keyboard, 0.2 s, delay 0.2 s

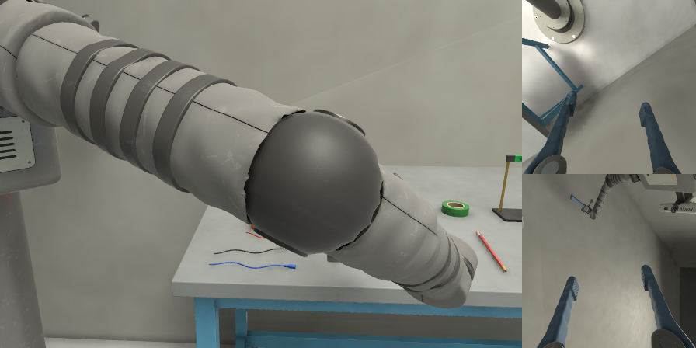R 104 158 683, -49 -49 73, -40 -62 -68, 124. L -534 216 1395, 0 100 0, -66 0 75, 124. Camera 406, 0 29 96, 100 0 0

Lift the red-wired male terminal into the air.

R> a32 f26 w3 k1 q8 l13
